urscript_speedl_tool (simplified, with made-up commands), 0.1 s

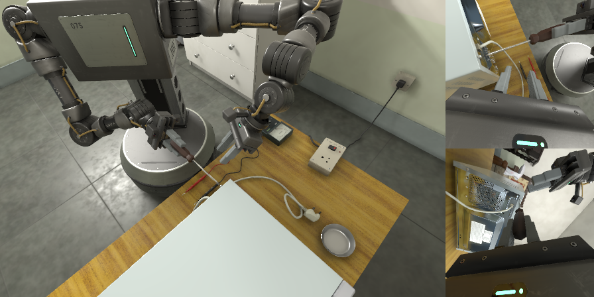R -159 548 402, 68 0 -73, 43 -81 40, 22. L -30 534 368, -61 77 -19, -21 8 97, 35. Camera 801, -5 81 58, 100 6 0

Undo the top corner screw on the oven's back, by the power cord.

right: speedl(in_tool([0.004, -0.002, 0.002, 0.06, 0.01, 1.96]), a=5)
right: rq_move(227)
left: speedl(in_tool([0.000, 0.000, 0.000, 0.00, 0.00, 0.00]), a=5)
left: rq_move(174)
